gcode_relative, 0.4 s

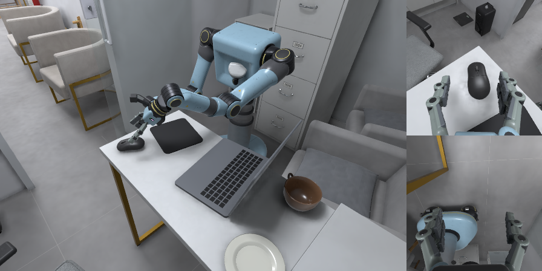R 486 -241 549, -15 0 -99, 0 -100 0, 104. L 789 63 892, 54 -47 -70, -64 -77 1, 86. Camera 1110 785 1484, -54 -56 -63, -73 69 1

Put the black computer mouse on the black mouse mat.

T2 G91 G1 X6.2 Y-14.3 Z-41.2 A-0.1 B0.3 C7.1 S86.0
